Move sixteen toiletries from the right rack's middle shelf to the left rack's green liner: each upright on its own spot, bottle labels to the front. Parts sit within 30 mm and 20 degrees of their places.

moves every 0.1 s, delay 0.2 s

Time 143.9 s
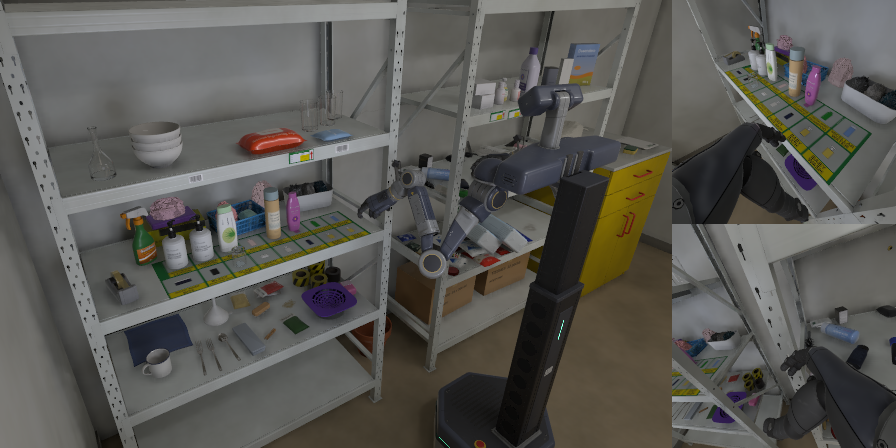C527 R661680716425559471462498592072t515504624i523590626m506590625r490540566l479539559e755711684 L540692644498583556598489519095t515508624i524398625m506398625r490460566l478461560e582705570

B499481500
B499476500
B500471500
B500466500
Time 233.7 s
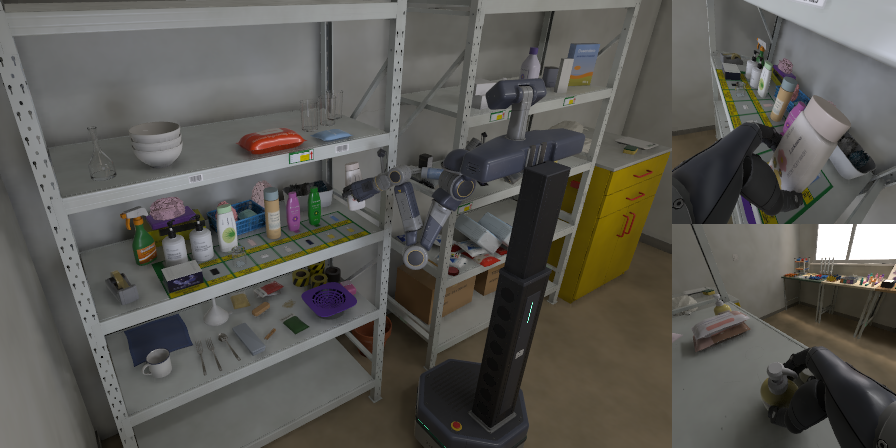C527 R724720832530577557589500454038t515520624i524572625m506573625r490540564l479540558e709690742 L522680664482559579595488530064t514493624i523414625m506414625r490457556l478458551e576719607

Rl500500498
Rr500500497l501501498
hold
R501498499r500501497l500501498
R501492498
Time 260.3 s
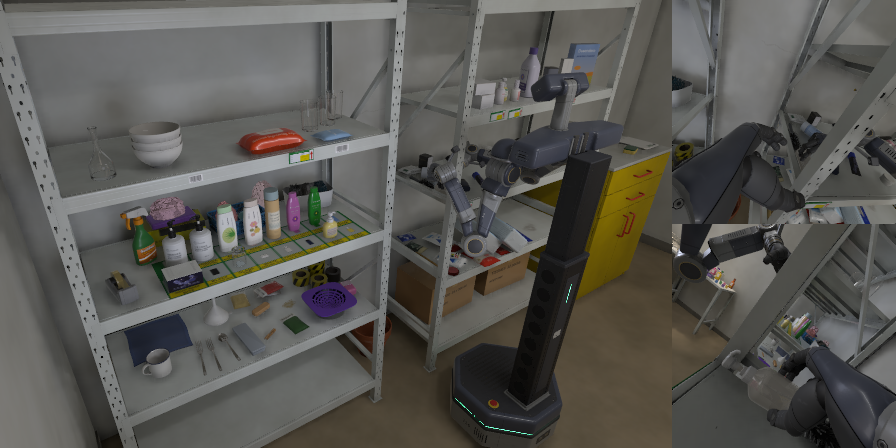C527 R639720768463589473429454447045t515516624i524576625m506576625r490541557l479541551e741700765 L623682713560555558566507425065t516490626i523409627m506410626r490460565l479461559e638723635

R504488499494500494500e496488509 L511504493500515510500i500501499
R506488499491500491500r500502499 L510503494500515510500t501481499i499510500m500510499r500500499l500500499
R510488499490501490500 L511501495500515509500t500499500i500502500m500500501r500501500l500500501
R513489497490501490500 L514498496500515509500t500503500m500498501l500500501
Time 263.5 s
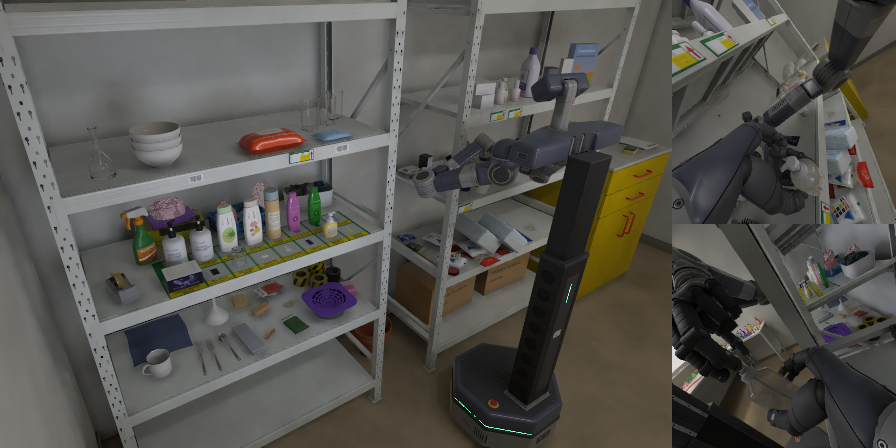C527 R677707750528536411405502470045t515516624i524576625m506576625r490543555l478542551e753700766 L678688742506595530448529419070t515496625i523410625m506411626r490460566l479461560e595678679

L502522505e504515489
L502518506e503509493
L502513505e502508496
L501509502e502506497
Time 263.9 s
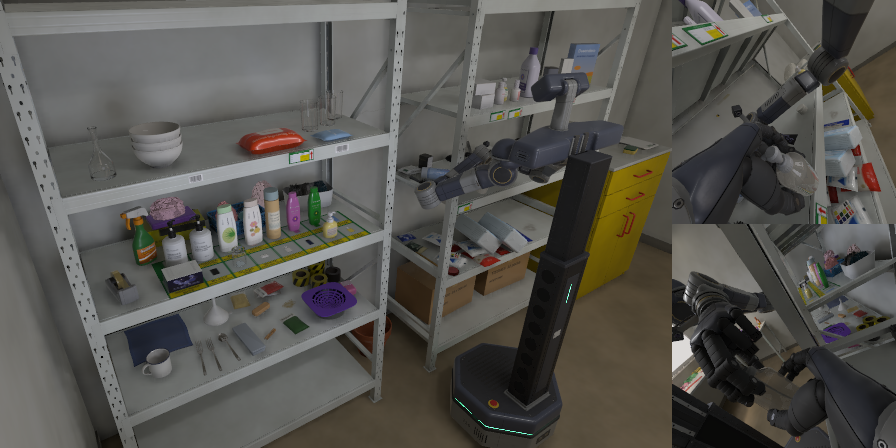C527 R677707750528536411405502470045t515516624i524576625m506576625r490543555l478542551e753700766 L678698744507594533448532421070t515496625i523410625m506411626r490460566l479461560e597688672

L501504500e501504498
Le500500500
hold
Lt500496500i500504500m500504500
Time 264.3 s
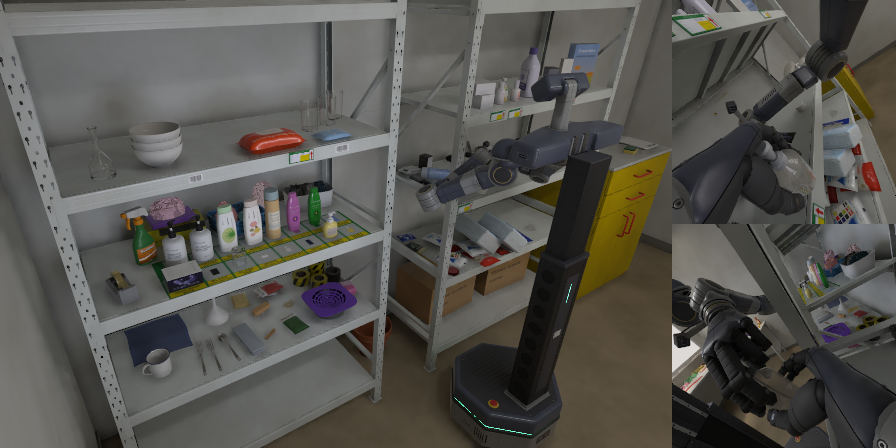C527 R677707750528536411405502470045t515516624i524576625m506576625r490543555l478542551e753700766 L679701745507594533448532421070t515496625i523410625m506411626r490460566l479461560e599691671

Li500505500m500505500
Lt500496500i500505500m500505500
Lt500496500i500505500m500505500
Lt500496500i500505500m500505500
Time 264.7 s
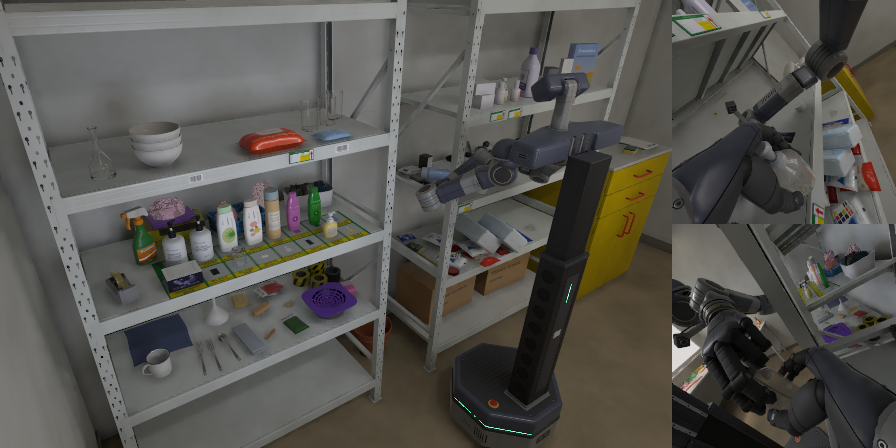C527 R677707750528536411405502470045t515516624i524576625m506576625r490543555l478542551e753700766 L679701745506594533448532421063t515493625i523414625m506415626r490460566l479461560e598690671

Lt500496500i500505500m500505500
Lt500496500i500505500m500506500
Lt500496500i500505500m500506500
Lt500496500i500505500m500502500
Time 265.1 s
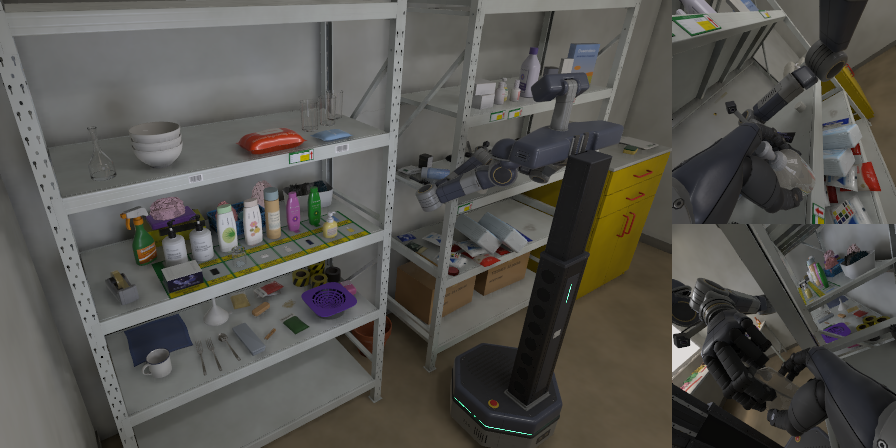C527 R677707750528536411405502470045t515516624i524576625m506576625r490543555l478542551e753700766 L679701745506594533448532421053t515488625i523420625m506421626r490460566l479461560e598690671

Lt500500499i501500500
Lt501485498i500506499m500508497r500499498l500500498
Lt502470494i499514498m500516495r500500497
Lt503461489i498520496m500520493r500500497l501500497
Lr500500497
Lt503460487i497521495m499522493r500500497l501499497
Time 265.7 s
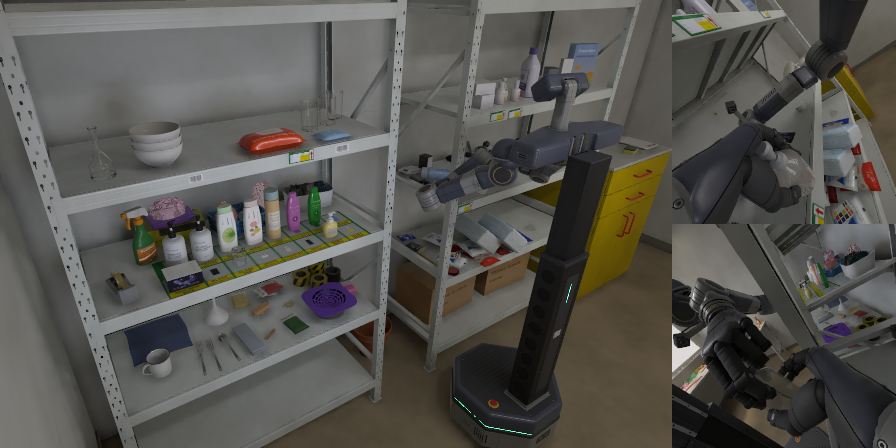C527 R677707750528536411405502470045t515516624i524576625m506576625r490543555l478542551e753700766 L679701745506594533448532421046t516485624i524424625m506424625r490460564l478461559e598690671

Lr500500497
Lr500500497l500500498
Rt504531492i498484497m500485496 Lr500500497l500500498
Rt501511499i499494499m500495499
Rt500499500i500501500m500501500 Lr500499498l500499498
Rt500498500i500502500m500502500
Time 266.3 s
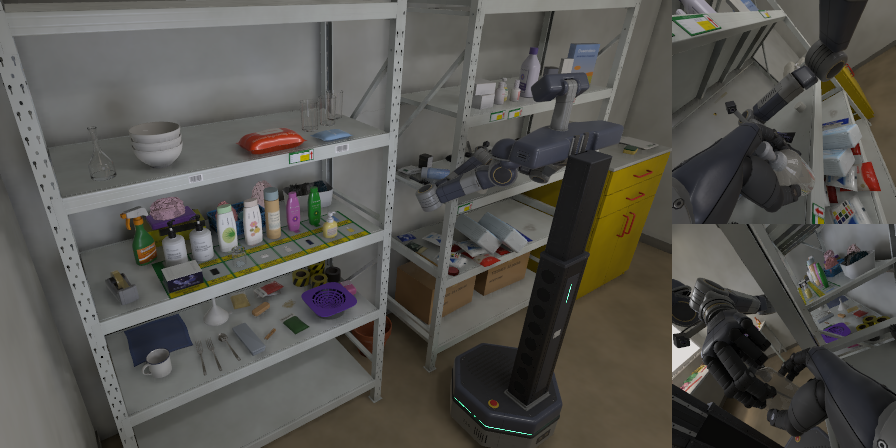C527 R677707750528536411405502470046t515515625i524576626m506576625r490543555l478542551e753700766 L679701745506594533448532421044t516484624i523424625m505425625r491460559l479460554e598690671

Rt500497500i500503500m500503500
Rt500497500i500504500m500504500 Lr499499499l500499499
Rt500490499i500511500m500511500r500498504l500498504
Rt500490500i500511500m500512500l500499503
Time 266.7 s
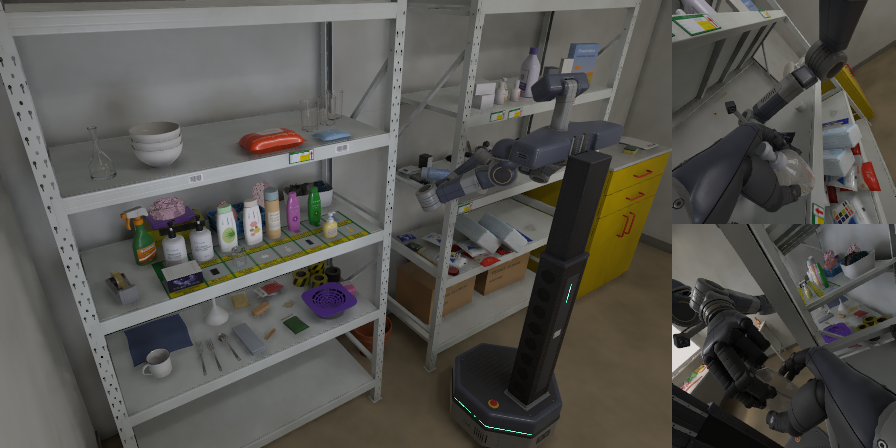C527 R677707750529536411405502470052t515512625i524579626m506579625r490543555l478542551e753700766 L679701745506594533448532421044t516484624i523424625m505425625r491459557l479459552e598690671

Rt500493500m500508500r500498507l501498506 Lr500499499l500500499
Rr500499504l500499502
R500500500l500500502
R499498504t500501500r500500502l500500502
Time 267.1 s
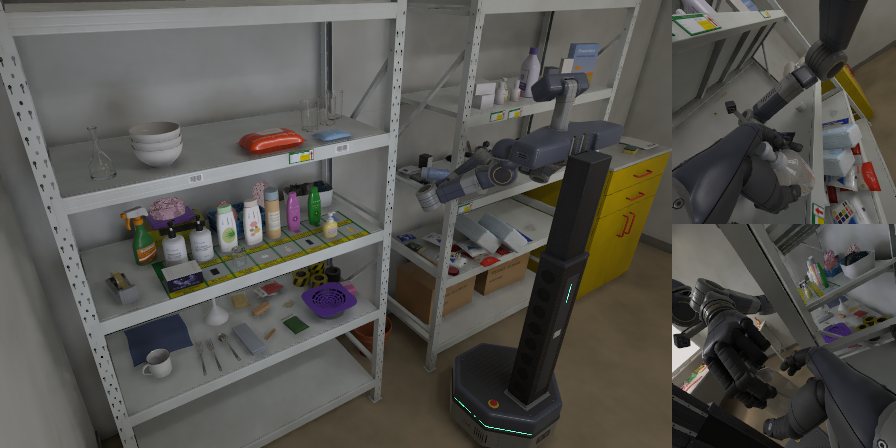C527 R677707750528536411405502470073t515502624i524590626m506591625r490541561l479540555e753700766 L679701745506594533448532421044t516484624i523424625m505425625r490458556l478458551e598690671

R497495510
R496492516500501500500r500500502
R497491519501502500500r500500502l500500502
R502491519502506499500
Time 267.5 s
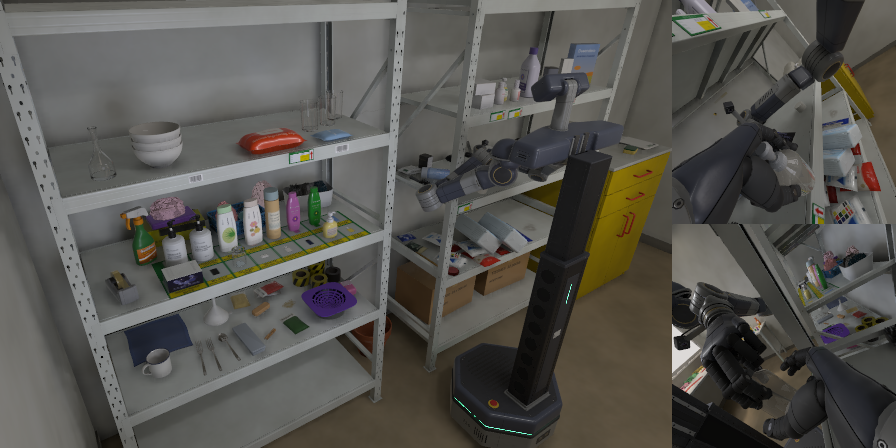C527 R676706754528536411404502471073t515503624i524591626m506591625r490541564l478540558e752698767 L679701745506594533448532421044t516484624i523424625m505425625r490458556l478459551e598690671

R508491517502511499500e516495503 L500498498
R519492516503514498500 L496489493501499500500
R528492515504516498500l501499500 L491479488501498500500t502460487r500499500
R534492512504517498500 L486470482500498499500
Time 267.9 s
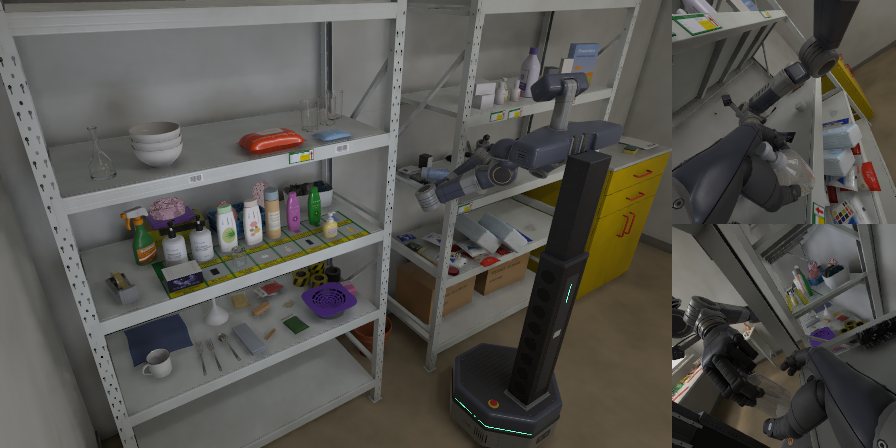C527 R678702762518538409402504482073t515503624i524591626m506591625r490541566l478540559e754695769 L678701745507594533448532421044t516484624i523424625m505425625r490458556l478459551e598690671

R537493511504517498500 L482464478500497499500
R538493511504517498500e540505481 L479460476499495499500e485473487
R539492511504517498500 L478458475499494499500e485469486
R540492510504516498500 L478457475499493498500e488469485
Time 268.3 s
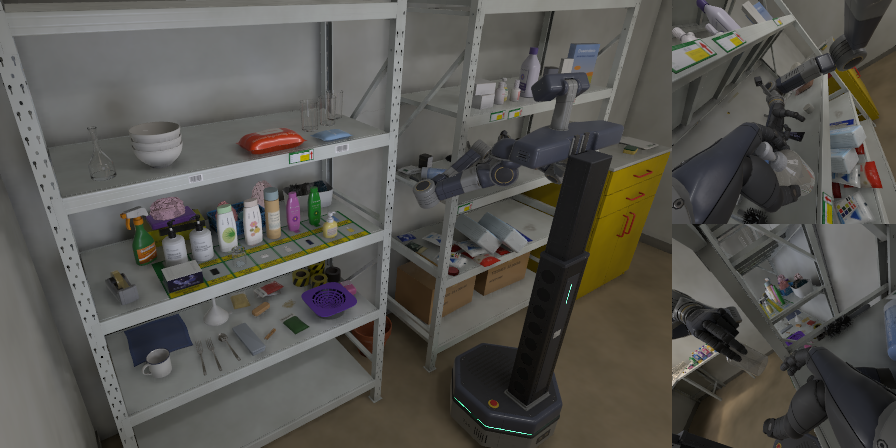C527 R692699769495543410401508509073t515503624i524591626m506591625r490541566l479539559e771699763 L671687737506594534452533419044t515484624i523424625m505425625r490457556l478459551e594684667

R539492509504516497500 L478457475498491498500
R535492507503517497500 L476458475496489498500
R532493505503517497500 L474460475495487497500
R531493504503516497500 L467469475494486496500
